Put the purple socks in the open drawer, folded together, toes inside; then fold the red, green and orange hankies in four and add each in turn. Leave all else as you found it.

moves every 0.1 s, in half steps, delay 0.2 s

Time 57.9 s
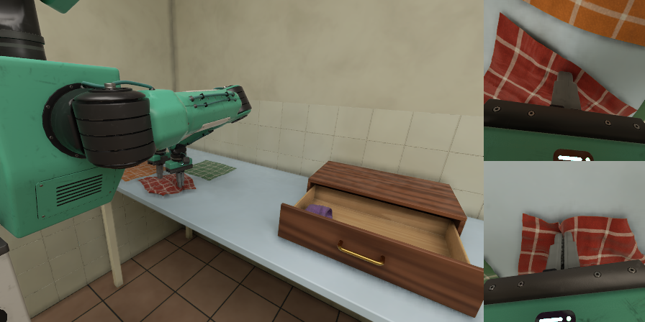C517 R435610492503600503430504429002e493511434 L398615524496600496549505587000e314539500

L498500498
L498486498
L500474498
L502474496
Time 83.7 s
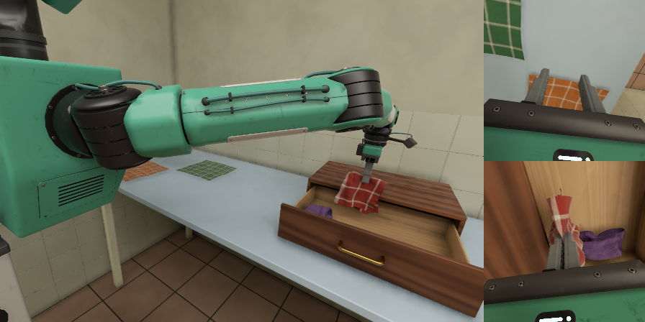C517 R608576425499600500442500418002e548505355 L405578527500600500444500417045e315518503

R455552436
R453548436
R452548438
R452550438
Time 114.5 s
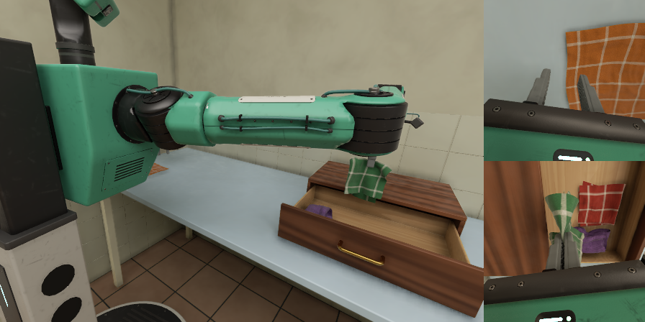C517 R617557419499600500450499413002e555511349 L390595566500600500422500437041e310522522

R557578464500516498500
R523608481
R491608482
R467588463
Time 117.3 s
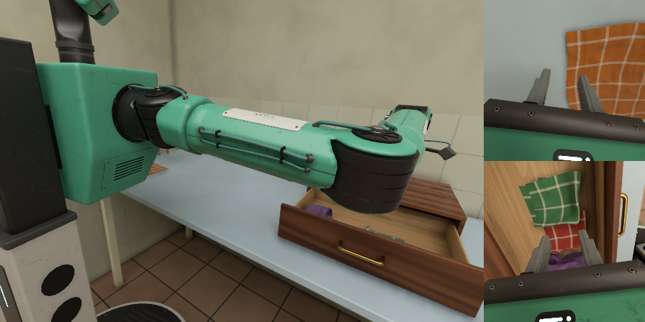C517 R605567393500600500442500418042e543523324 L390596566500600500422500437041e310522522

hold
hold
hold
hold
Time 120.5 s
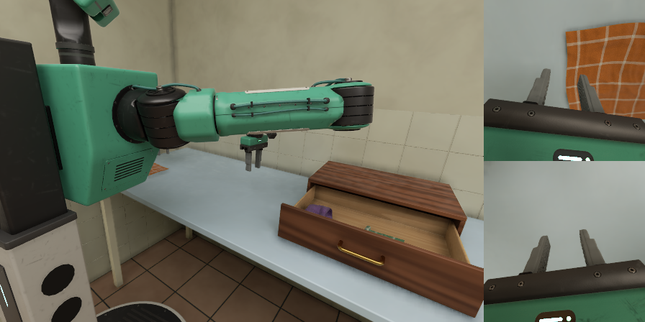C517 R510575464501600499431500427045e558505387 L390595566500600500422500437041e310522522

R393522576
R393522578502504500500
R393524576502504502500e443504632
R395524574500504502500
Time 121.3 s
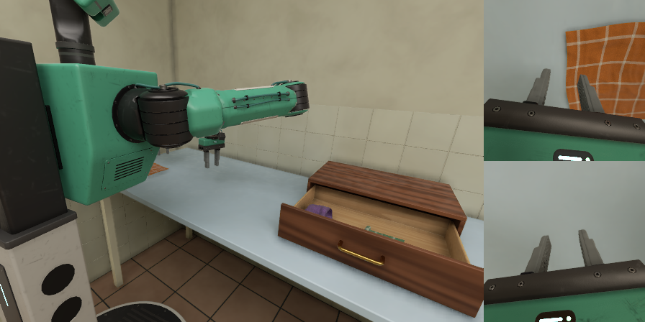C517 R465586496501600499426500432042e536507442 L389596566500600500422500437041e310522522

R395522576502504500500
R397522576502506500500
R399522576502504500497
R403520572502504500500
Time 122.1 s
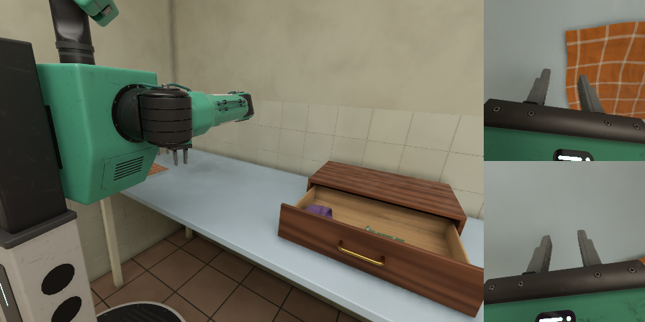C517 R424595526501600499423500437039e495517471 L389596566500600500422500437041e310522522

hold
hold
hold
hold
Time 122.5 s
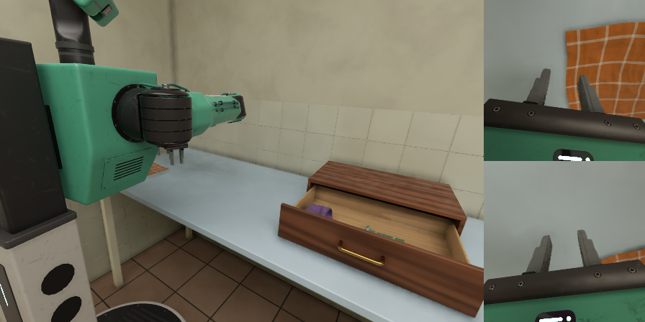C517 R422596529501600500423501437039e492518472 L389596566500600500422500437041e310522522

hold
R504498498
R506500496
hold
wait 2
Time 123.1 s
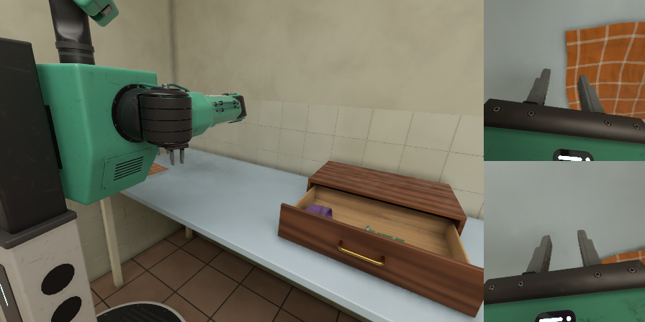C517 R422596529501600500423501437039e492518472 L389596566500600500422500437041e310522522

B500501503
B500505515
R500498498500502500500 B499512533
B498518550
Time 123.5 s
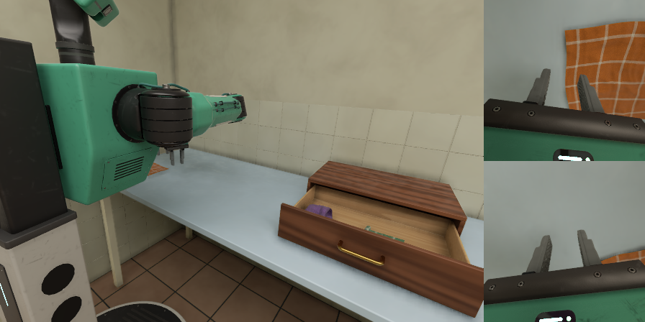C517 R420596529501600500424500435039e490518474 L387595566500600500423500436041e307522521

B498522559
B498522560
B498519552
B499513538
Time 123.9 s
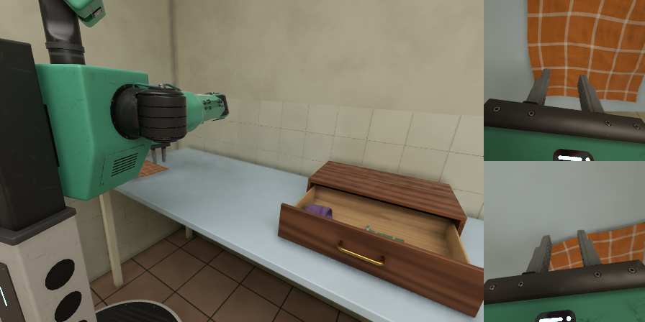C517 R388596534501600500434501425039e467518490 L349596565500600500434500425041e279522508

B500506519
hold
hold
hold
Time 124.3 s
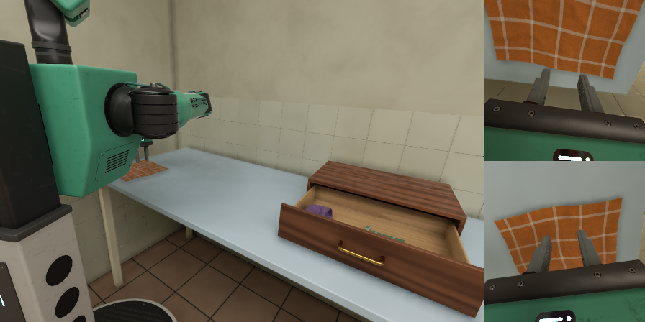C517 R376596534501600500439500420039e457518496 L335595563500600500439500420041e268522501

hold
R500512500500502500500 L502514500500498500500
R506530506500506500500 L510532502500496500500
R510554510500510502500 L516558505500492500500
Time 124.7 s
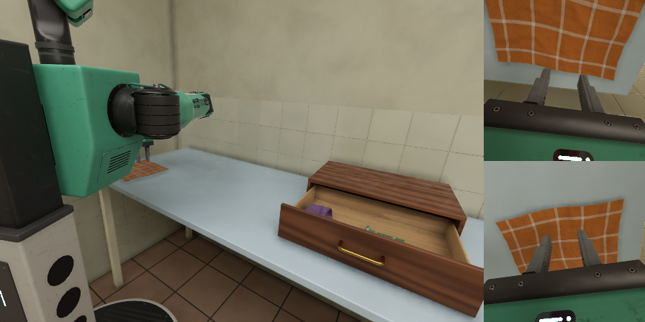C517 R375597534501600500439500421039e457518496 L334596563500600500440500420041e268522501

R510566512500512502500 L516572505500492500500
R506562508 L512568504500494500500
R504550504502504500500 L508552502502496500500
R502538500 L504540498e516518507
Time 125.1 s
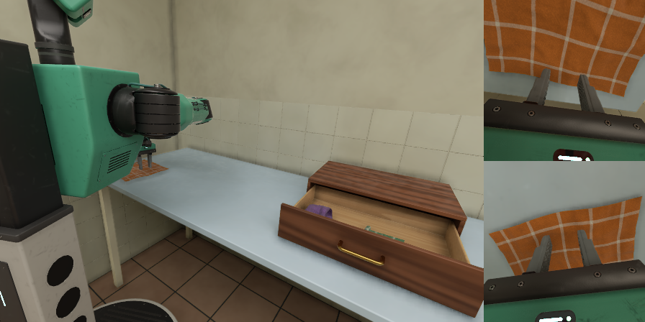C517 R377610537500600499434500425039e456526496 L337610564500600499444500417041e272529503

R502530498500502500492 L502530496502500500490e512514504
R502516500500500500500 L502516498e510510504
R502512500500500500490 L502512500500500500490e510510504
R504512500 L502512502e508508504
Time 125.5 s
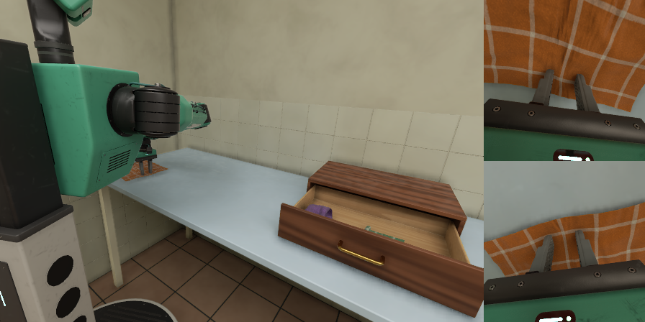C517 R377615537500600500433500426031e454529496 L338615564500600500445500417031e274531504

R504512502500500500490 L504512504500500498492e508506504
R506512502
R506512500500500500493 L502512502500500500493
R506512502500500500493 L502512502500500500493
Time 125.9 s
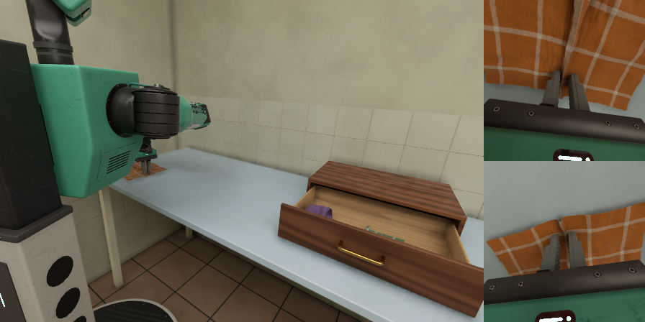C517 R378615538500600500433501426005e454529496 L338615565500600500445500417006e275531504

L502512502500500500495
R506510502
R506508500 L500508500
R506498500 L500500500
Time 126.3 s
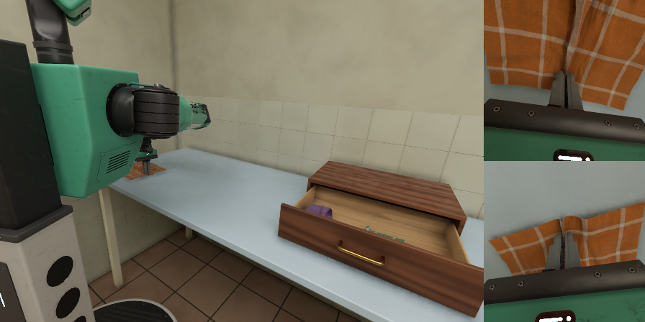C517 R378615538500600500433500426004e454529496 L338615565500600500445500417002e275531505

R504488500 L500488500
R504476498500500500495 L500476498
R502468496 L500468496
R502476494 L502476494
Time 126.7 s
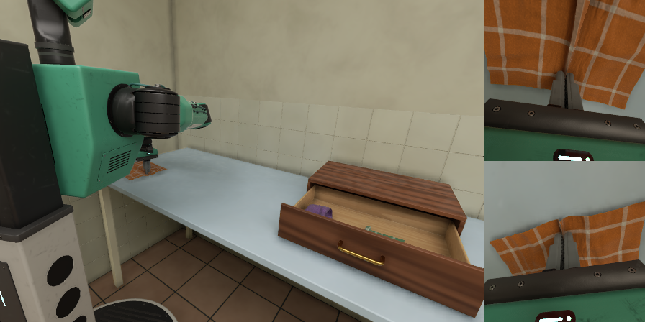C517 R378612539500600500433500426002e456528496 L338613566500600500445500417002e275530504

hold
hold
hold
hold
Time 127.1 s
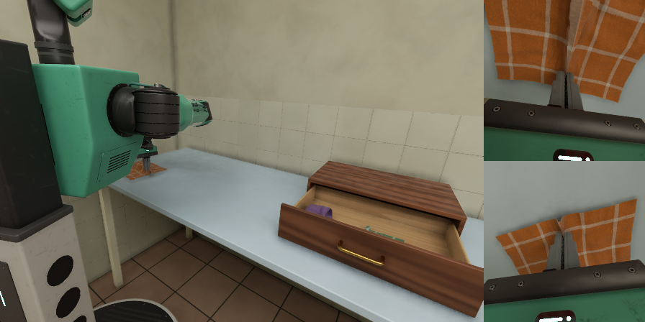C517 R378610538500600500433500426002e456526496 L339611566500600500445500417002e274529504

hold
hold
R506480500500498500500 L504478498
R510456500500494500500 L508456500
R516426503500490500500 L516426501502502500500
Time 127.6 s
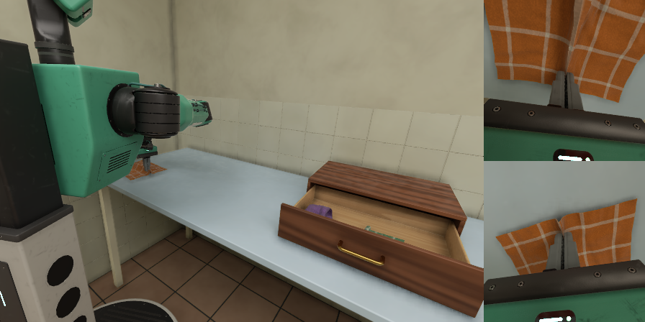C517 R378610538500600500433500426002e456526496 L339611566500600500445500417002e274529504

R520406501500488500500 L522406499e510462510
R526394503500488500500 L528394501e512454510
R538400506500488500500 L538398504e527456519
R569428515500490500500 L570426511
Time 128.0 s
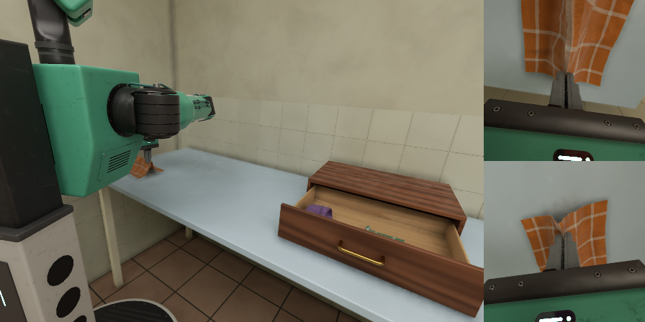C517 R382594539500600500439500421002e462515496 L342595566500600501444501417002e274521505

R603458522 L603456520
R625486527498498502500 L627486525
R631500529 L633498527
R631506527 L633504525e629506537
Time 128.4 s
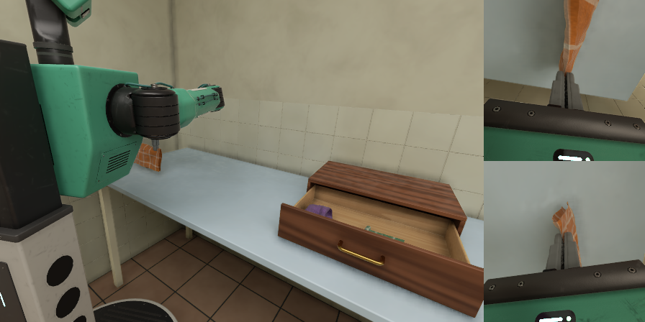C517 R398581543500600500443500418002e477510492 L358582570500600500444500417002e290517513

R629506525502498498500 L629506523e631504527
R619514517504498496500 L619512517506500498500
R602526506508500494500 L602524506510502494500
R549544482514500491500 L547544482514500491500
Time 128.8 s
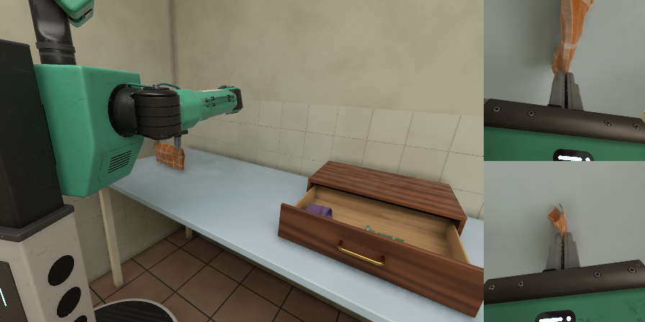C517 R428583549500600501444501417002e494510485 L388584576500600501444501417002e315519518

R494552458519500487500 L492556458519500487500
R458554440519500485500 L456560442521500485500e404530486
R452552438519500487500e482508509 L450556438519500485500e405526480
R458554438518500489500 L456554438517500487500e413526476
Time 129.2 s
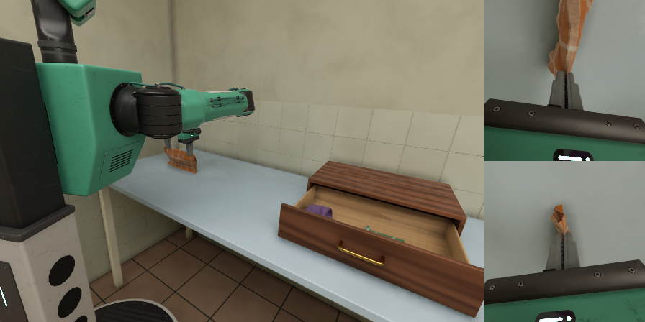C517 R433592544507599510444513418002e499513483 L393593571507599511444513418002e307524517

R462554438516500489500 L460554440516500489500
R462554438514500491500 L462554442516500491500
R464550445514500491500 L462552444514500491500
R472544457 L472544459
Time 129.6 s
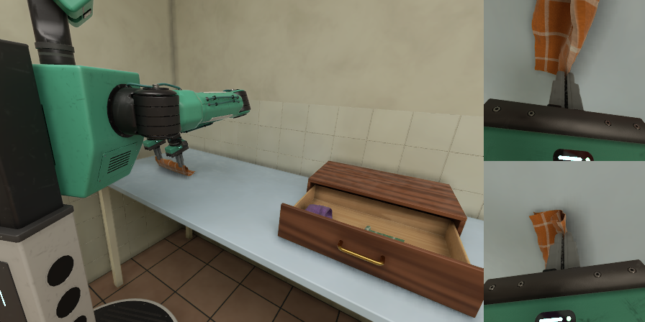C517 R424604531516596523446528420002e493516486 L384604558516596524446529421002e290530512

R483536471504500496516 L483536473502500498516
R493522484 L493522484
R496508488500500500522 L494508488500500500522
R494496488 L494498488
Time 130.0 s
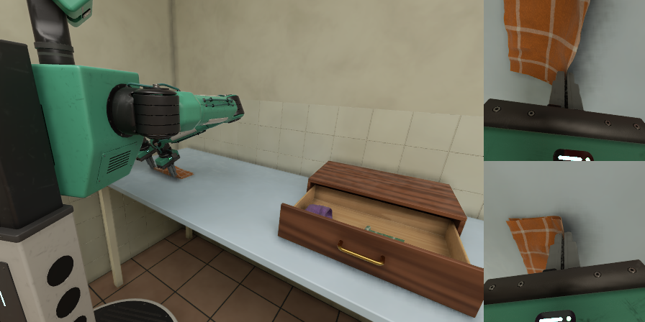C517 R418613524519594528447534422014e489521488 L379613551519594528447534422014e284534509

R491494486 L491496484500500500503
R485486479496500504500 L485488475496500504500
R481474469490498508509 L477474473490500508506
R479454465479486513500 L465452487479500513500
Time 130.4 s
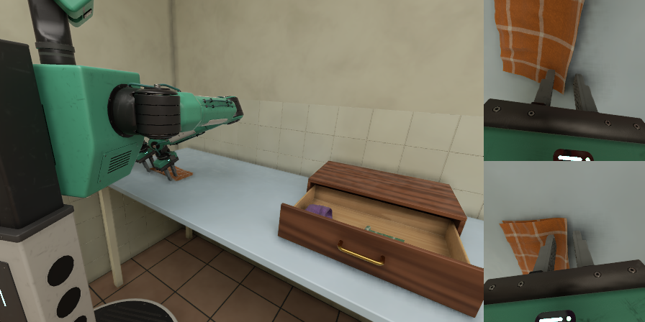C517 R417612522519594528447534422026e488521488 L377613548519594528447534422028e281534507

R481438469471474515507 L450434508473500519507
R487432481469460515500 L444424538471500521500e508446510
R492434496469448513505 L446422560471500519500e521452515
R493446516476440509500 L457432566479500513500e525462515
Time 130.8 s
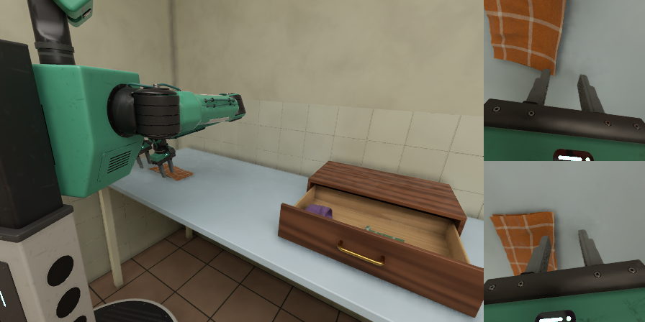C517 R412601515506599512459513410042e493516486 L367601549507599512444514418041e280525508

R491464532486438503500 L470448561488500510500
R486480543494436500500 L480462555
R484484549498434500505 L486464553498500502503
R482488551500432500500 L488470552
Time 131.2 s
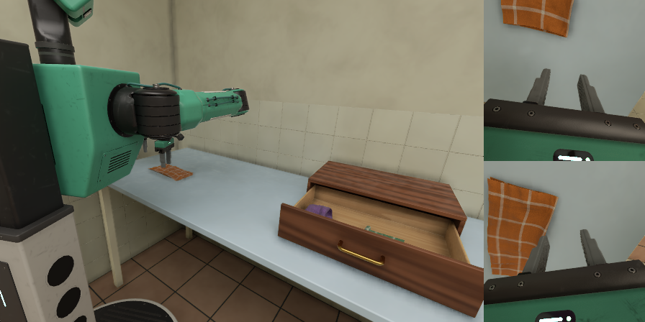C517 R410593521500600500502500400047e492513486 L360590563500600500444500417041e285519511

R482488551502432500503 L490470550
R484490551502434500500e461500516 L490470550502500500500
R484490551500436500500 L490468550
R484490549500438500500 L490470548
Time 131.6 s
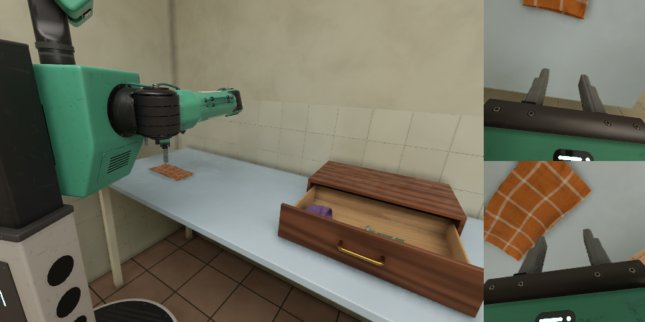C517 R406591532500600500548500412055e486513489 L357584574500600500444500417044e289517512

R484490545502442502503 L490474544
R489492534502454502500 L495480532
R495494522502470500500 L497484520
R498496508500484500500 L498490508
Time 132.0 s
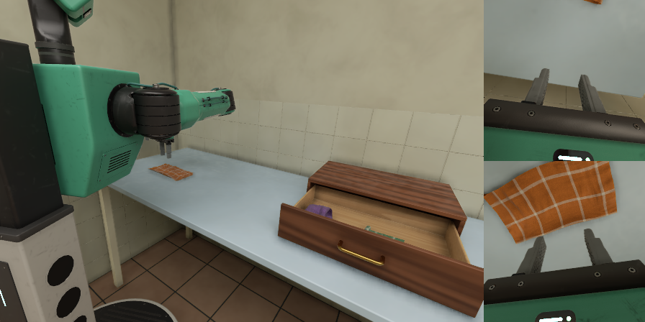C517 R403589541499600500577500436058e479514492 L356579583500600500444500417044e293516514

Le510496502
hold
hold
R506512502502502500500
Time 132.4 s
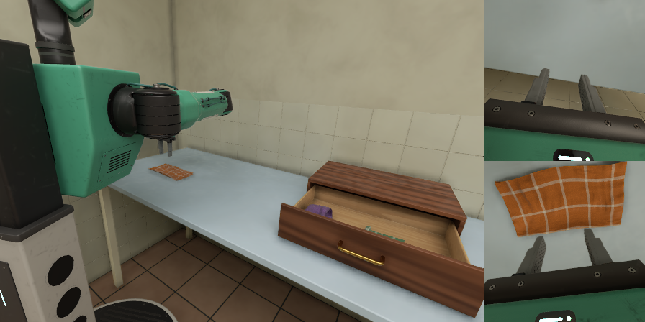C517 R403589543500600499583500444058e478514492 L355578584500600500444500417044e294514514

R510528506
R516552511500504500500 L502498498
R521568515500506500500
R523578515502506498500
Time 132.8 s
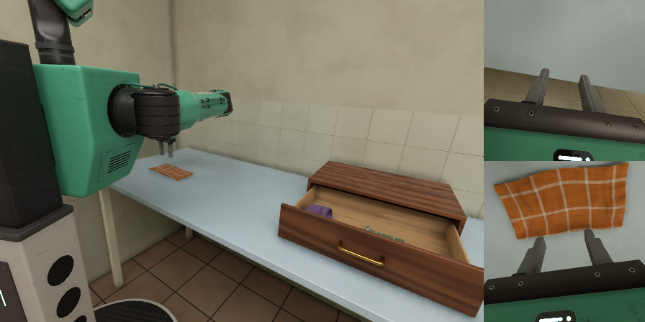C517 R404595545500600500582500443058e478517492 L355578584500600500444500417044e294514514

R521574515502506498500
R514562509
R506546504
R502534500
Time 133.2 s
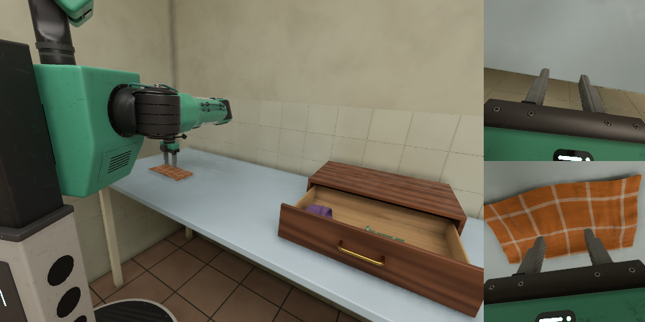C517 R408609548501600500580500440058e477526492 L355578585500600500444500417044e294514514

R502528498
R502514498
hold
R502510498500500500490
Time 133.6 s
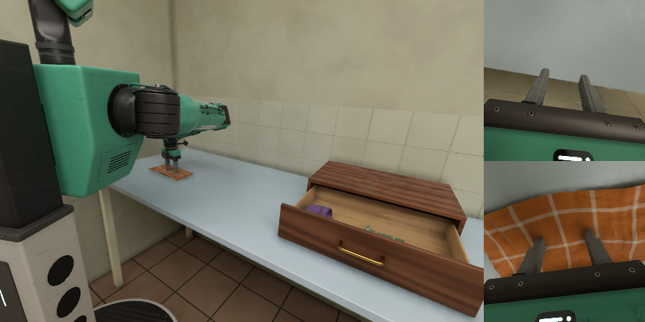C517 R409615549501600501580500440058e476529492 L355578584500600501444500417044e294514514

hold
R500510498
R500510496500500500497
hold
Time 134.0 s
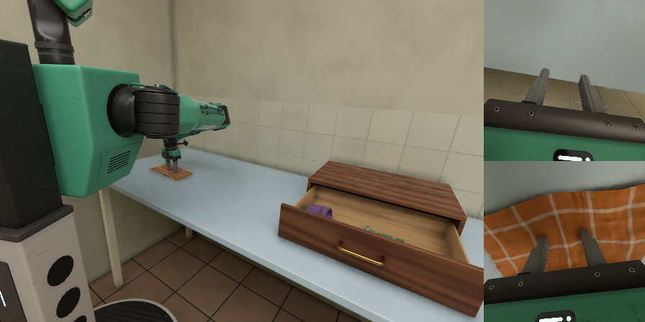C517 R409615549501600501580500440048e476529492 L355578584500600500444500417044e295515514

hold
R502510496500500502490
hold
R500510496
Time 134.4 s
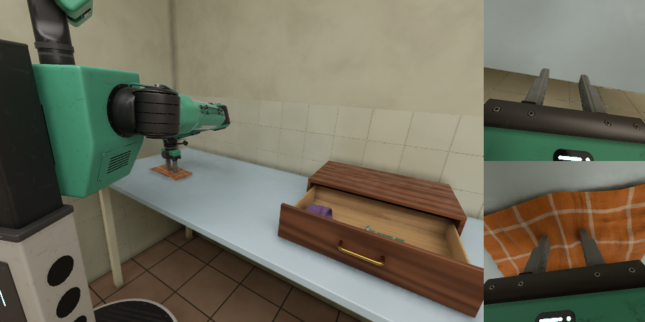C517 R408615549501600501580500440036e476529492 L355578584500600500444500417044e295515514

hold
R500510498500500500490
hold
R500510498500500500497
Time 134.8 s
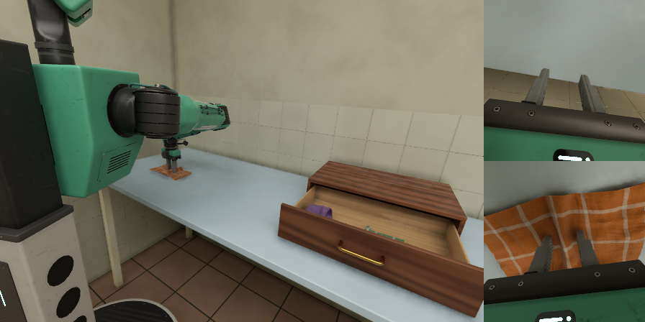C517 R408615549500600500580500440026e476529492 L355578584500600500444500417044e294515514

R500510496500500500490
hold
R500510496500500500509
hold
